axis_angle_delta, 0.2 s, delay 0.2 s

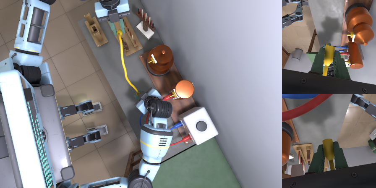R 472 65 1011, -32 42 -85, -86 -51 7, 19. L 462 307 1234, 1 -46 -89, 100 -5 4, 20. Camera 469 7 2004, 1 6 -100, 97 -26 0

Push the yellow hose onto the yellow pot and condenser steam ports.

right position: 0.9 -0.9 0.8; rotation: -0.27 -0.74 0.62 17.3; gripper: 0.0
left position: 0.5 -1.6 -2.8; rotation: 0.55 -0.43 -0.71 15.5; gripper: 0.0
